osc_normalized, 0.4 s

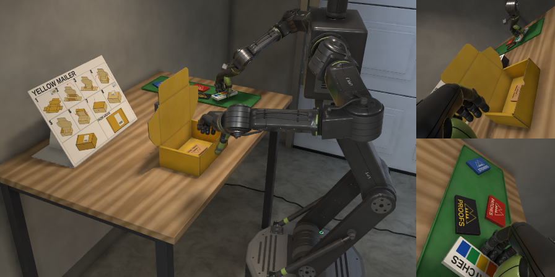R 436 -391 832, -1 0 -100, 80 -60 0, 40, tips 16 19 124, 21 74 126, 4 74 125, -13 73 121, -28 71 109. L 353 380 1008, 29 -24 -93, -39 86 -34, 60, tips 15 -9 125, 21 -84 125, 4 -84 125, -13 -85 122, -27 -87 109. Base. Camera 172 1537 1655, 15 -86 -48, -98 -18 1

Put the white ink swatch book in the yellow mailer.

[-0.041, 0.317, 0.279, -0.002, -0.005, 0.051, 0.48, 0.000, 0.000, 0.000, 0.000, 0.000, 0.000, 0.000, 0.000, 0.000, 0.000, 0.000, 0.000, 0.000, 0.000, 0.000, -0.002, -0.001, 0.001, 0.000, 0.000, 0.000, -0.25, 0.000, 0.000, 0.000, 0.000, 0.000, 0.000, 0.000, 0.000, 0.000, 0.000, 0.000, 0.000, 0.000, 0.000, 0.000, 0.000, 0.000, 0.000]
